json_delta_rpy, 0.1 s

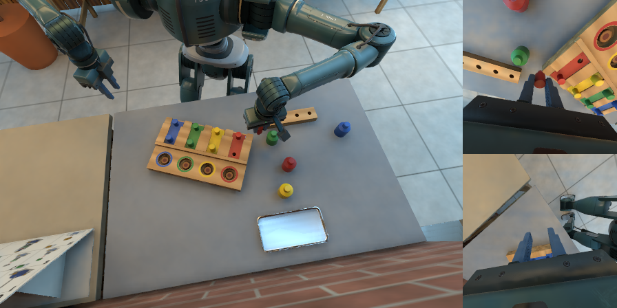R 361 -201 172, 0 0 -100, -100 -3 0, 32. L 340 299 120, -12 -8 -99, 53 -85 0, 22. Base. Camera 694 323 728, -36 -13 -92, -28 96 -3

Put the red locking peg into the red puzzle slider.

{"left": {"position": {"x": 17.7, "y": -14.4, "z": -1.9}, "grip": 0.12}}
